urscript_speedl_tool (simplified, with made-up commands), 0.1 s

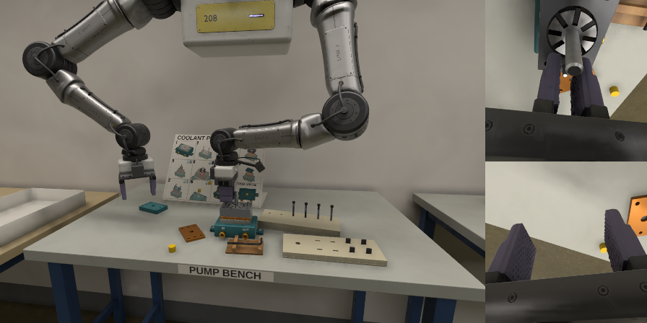R -321 250 744, 0 100 0, 89 0 46, 72. L -49 265 740, 0 100 0, -15 0 -99, 15. Base. Camera 1240, 0 21 98, 100 1 0

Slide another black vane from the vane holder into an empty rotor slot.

right: speedl(in_tool([0.000, 0.000, 0.000, 0.00, 0.00, 0.00]), a=5)
right: rq_move(60)
left: speedl(in_tool([-0.002, 0.000, -0.060, 0.00, 0.00, 0.00]), a=5)
left: rq_move(215)
set_base([0.000, 0.000, 0.00])
